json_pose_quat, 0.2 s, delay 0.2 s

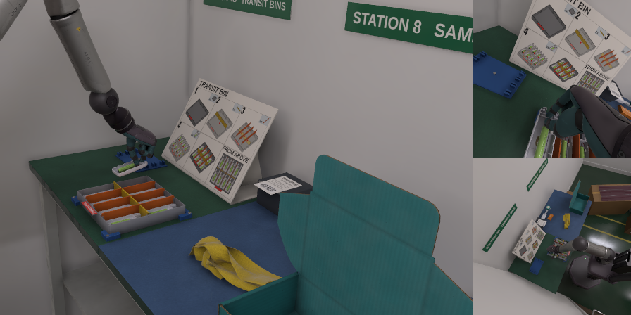R 558 114 86, -1 13 -99, 99 -12 -2, 0, tips 15 37 124, 17 51 125, 6 45 64, -11 42 57, -22 42 51. Base. Camera -36 -1140 651, 56 74 -37, 81 -59 5
{"arm": {"position": [0.558, 0.114, 0.086], "rotation": [0.053, -0.748, -0.661, -0.042], "gripper": 0.000, "thumb": [0.015, 0.037, 0.124], "index": [0.017, 0.051, 0.125], "middle": [0.006, 0.045, 0.064], "ring": [-0.011, 0.042, 0.057], "little": [-0.022, 0.042, 0.051]}, "base": [0.000, 0.000, 0.000]}

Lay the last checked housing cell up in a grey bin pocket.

{"arm": {"position": [0.558, 0.083, 0.074], "rotation": [0.051, -0.752, -0.655, -0.041], "thumb": [0.016, 0.042, 0.122], "index": [0.018, 0.045, 0.123], "little": [-0.021, 0.041, 0.052]}}
